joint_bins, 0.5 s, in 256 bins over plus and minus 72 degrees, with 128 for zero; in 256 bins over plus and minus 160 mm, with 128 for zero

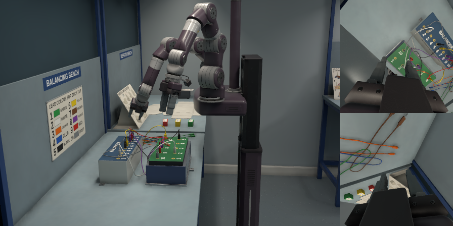R joints -30 36 39 78 -67 43 -11, 500 -92 174, 39 -49 -78, 92 25 31, 50. L joints 58 -12 32 118 13 29 -34, 247 445 338, 21 14 -97, 58 -82 1, 50. Torso joints 868. Base. Camera 59 1917 696, 11 -96 -24, -99 -11 -2

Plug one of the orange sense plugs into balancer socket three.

140 153 138 117 41 137 128 135 128 127 127 128 127 130 129 136 124 128 128 128
